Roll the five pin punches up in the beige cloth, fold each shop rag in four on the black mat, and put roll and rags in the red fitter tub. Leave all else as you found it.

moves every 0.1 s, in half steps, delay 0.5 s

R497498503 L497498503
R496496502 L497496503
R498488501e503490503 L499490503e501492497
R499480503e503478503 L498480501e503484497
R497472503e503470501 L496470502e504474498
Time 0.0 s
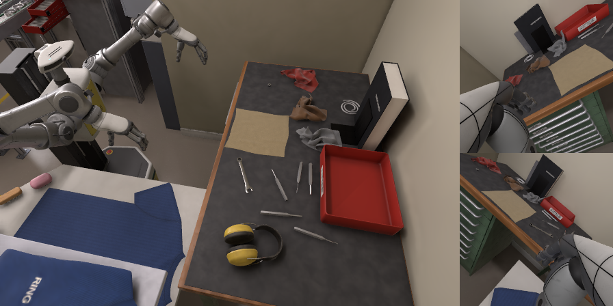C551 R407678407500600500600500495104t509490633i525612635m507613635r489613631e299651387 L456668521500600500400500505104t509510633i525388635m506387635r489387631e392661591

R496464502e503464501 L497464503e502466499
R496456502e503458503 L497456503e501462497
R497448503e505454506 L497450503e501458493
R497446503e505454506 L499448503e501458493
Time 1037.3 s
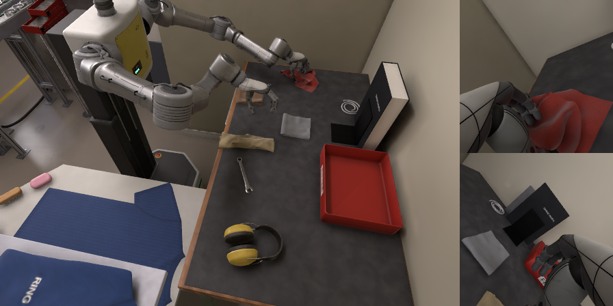C551 R532678449523593473597475497055t513516633i525586636m507586635r489586632e460615383 L594714558518598502411517458047t513481634i525417636m506417635r489417631e486667595

L496482500
L495472498500502500500
L495466498
L495466498503504501500
L498468496503508501500t500498500i500503500m500501500r500502500
L504476494503514503500t501495500i500506500m500505500r500505500
L512484492505518502500e513478494
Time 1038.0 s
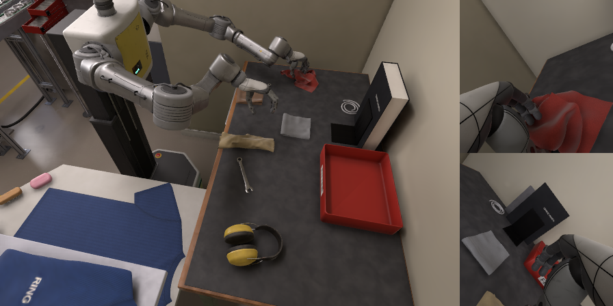C551 R532678449523593473597475497055t513516633i525586636m507586635r489586632e460615383 L594712558518598502411517459047t513481634i525417636m506417635r489417631e486666596

L524488491507522501500t501496500m500505500r500504500
L535490486508526503500t500495499i500504499m500501500
L543492483508528503500t500499500i500500499m500501500
L544490482507528501500
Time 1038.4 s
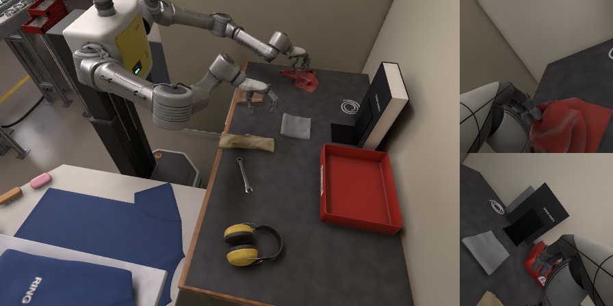C551 R532678449523593473597475497055t513516633i525586636m507586635r489586632e460615383 L594705558517598503408517465044t514479634i525420636m506418635r489419631e487663597

L539492484507528501500i500498500
L532494488507526501500
L521502493506522499500
L511512495505520498500
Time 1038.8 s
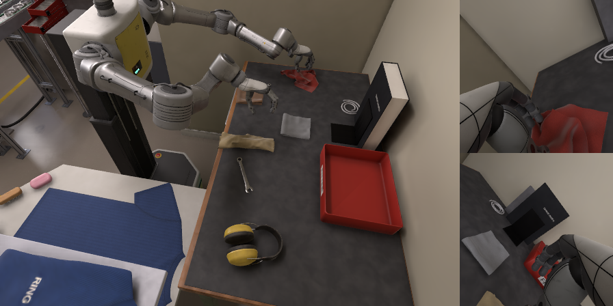C551 R532678449523593473597475497055t513516633i525586636m507586635r489586632e460615383 L601704555516599505403516481034t514474634i525425635m506423635r489423631e491658593

L505520498505516498500
L501526497504510498500
L499524498502506499500
L497516499502506499500
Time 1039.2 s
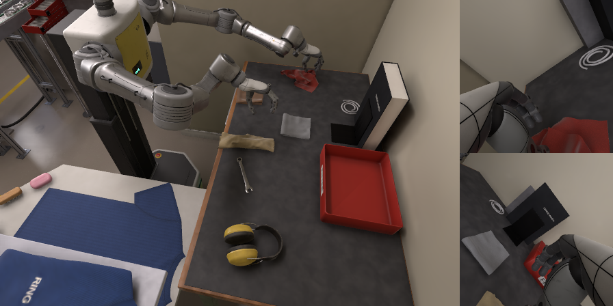C551 R532678448523593473597475497055t513516633i525586636m507586635r489586632e460615383 L609703553515599508401515502036t514475634i525423635m506423635r489423631e495654586

L496508500
hold
hold
hold
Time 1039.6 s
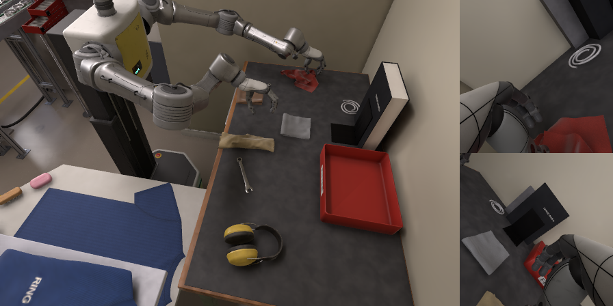C551 R532678449523593473597475497055t513516633i525586636m507586635r489586632e460615383 L611708552517598510402516512036t514475634i525423635m506423635r489423631e495656584

hold
hold
L496496500
hold
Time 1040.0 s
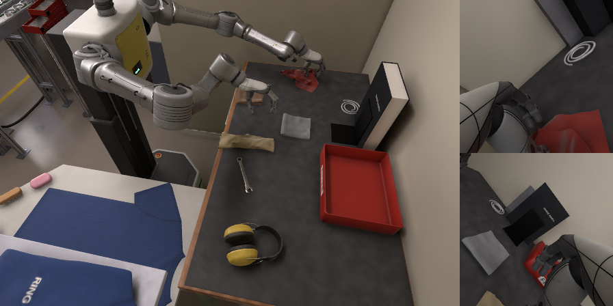C551 R532678448523593473597475497055t513516633i525586636m507586635r489586632e460615383 L611710552517598510402516515036t514475634i525423635m506423635r489423631e495656584

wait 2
L495498498498500505500t500499500i500502500m500502500r500501500
L494500496497498508500t500495499i500501500m500501500r500503500
L495498494500498509500t500498500i500500501r500501500
L496498495502500508500t501496500i500502500m500503500r500504500
L495498498501500506500i500504500m500505500
L496498500500500504500t500498500i500502500m500501500
L496496500t501491498i499505499m500502499
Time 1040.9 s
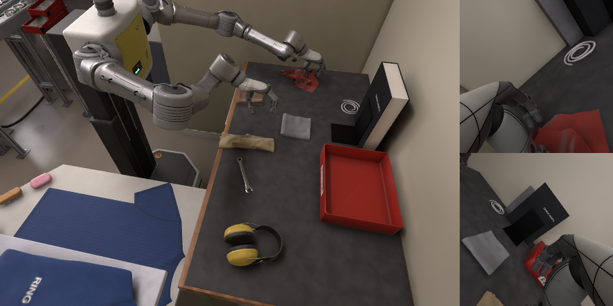C551 R532678449523593473597475497055t513516633i525586636m507586635r489586632e460615383 L611710552515598509402513514035t514475634i525424635m506424635r489423631e495655583

Lt500499500i500502500m500501500
Lt500497500
Lt500494498i500504499m500503499r500503500
Lt500500501i500501500m500501500
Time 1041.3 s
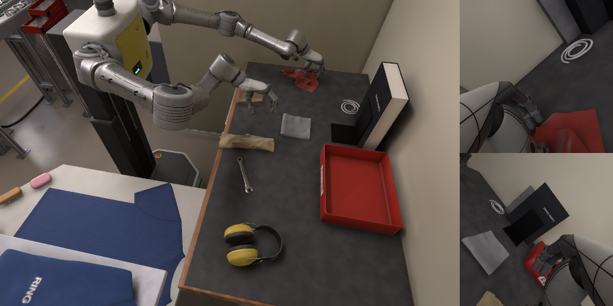C551 R532678448523593473597475497055t513516633i525586636m507586635r489586632e460615383 L610711552509599509401508514027t515471634i525427635m506428635r489427631e497654580

Lt499500500
Lt500496499i500502500m500501500
Lt500502501i500501501m500502501
Lt500498500i500501500m500501500
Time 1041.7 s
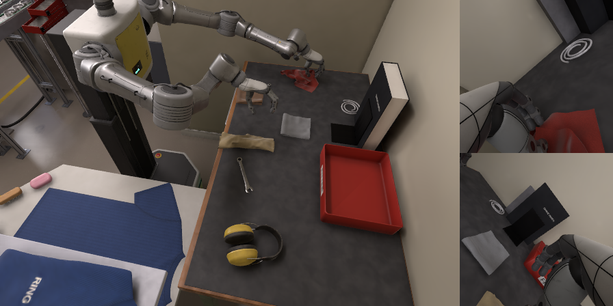C551 R532678449523593473597475497055t513516633i525586636m507586635r489586632e460615383 L610711552509599509401507514022t516467634i525429635m506429635r489428631e497654580

L494498501t500494499i500503499m500502500r500502500
Lt500500501i500502500m500502500
L496500500t500499500i500501500m500501500r500504500
L495500498t500495498i500504499m500502499r500505500
